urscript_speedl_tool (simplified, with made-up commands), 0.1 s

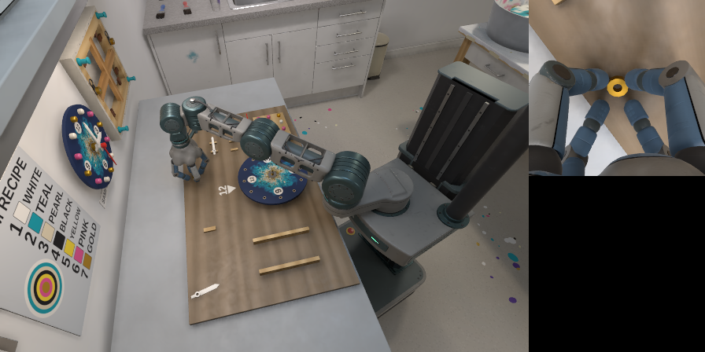R -311 801 678, 0 100 0, 51 0 -86, 32, tips 0 -25 158, 25 0 157, 0 25 157, -26 0 157. Base. Camera 839, -5 77 63, 100 6 0

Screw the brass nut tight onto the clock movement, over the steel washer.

speedl(in_tool([0.000, 0.000, 0.000, 0.00, 0.00, 0.00]), a=5)
rq_move(204)
set_thumb([0.000, 0.000, 0.000])
set_index([0.000, 0.000, 0.000])
set_middle([0.000, 0.000, 0.000])
set_ring([0.000, 0.000, 0.000])
set_base([0.000, 0.000, 0.00])
